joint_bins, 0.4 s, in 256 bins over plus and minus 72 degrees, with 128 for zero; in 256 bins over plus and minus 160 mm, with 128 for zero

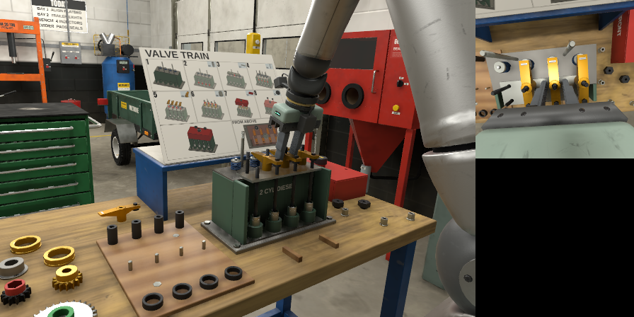R joints -8 21 -36 106 25 45 -40, 538 -173 167, 27 -1 -96, -1 -100 1, 30. Torso joints 458. Base. Camera -55 367 366, 80 -54 -26, -55 -83 4

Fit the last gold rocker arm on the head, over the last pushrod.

117 120 127 122 113 139 137 70 128 128 128 128
